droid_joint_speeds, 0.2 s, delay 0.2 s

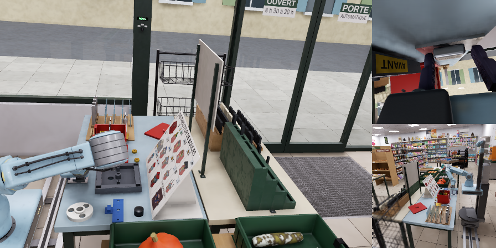R joints 13 67 64 141 52 -37 77, 322 310 822, 2 61 -79, -100 1 -1, 51. Torso joints 503. Base. Camera 467 -873 1625, 20 89 -42, 98 -18 9

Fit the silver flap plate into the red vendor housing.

[0.00, 0.00, 0.00, 0.00, 0.00, 0.00, 0.00, 0.84, 0.000, 0.000, 0.000, 0.00]
